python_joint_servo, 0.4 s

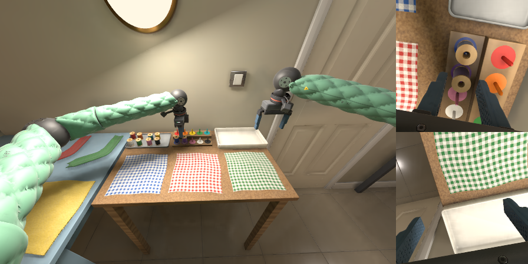R joints 96 67 -85 119 -83 98 -128, 656 -360 194, 0 0 -100, 0 100 0, 110. L joints 83 34 -82 102 85 -94 -27, 774 64 83, 0 0 -100, 100 -7 0, 41. Torso joints 558. Base. Camera 151 -7 533, 81 -3 -58, -4 -100 0
right.servo_j([1.674, 1.168, -1.485, 2.071, -1.454, 1.705, -2.229])
right.gripper.move(0.110)
left.servo_j([1.456, 0.590, -1.438, 1.775, 1.483, -1.646, -0.470])
left.gripper.move(0.041)
torso.move(0.558)
base.move(0.000, 0.000, 0.000)

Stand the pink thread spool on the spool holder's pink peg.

right.servo_j([1.674, 1.168, -1.486, 2.071, -1.454, 1.705, -2.230])
left.servo_j([1.469, 0.712, -1.431, 1.814, 1.509, -1.650, -0.842])
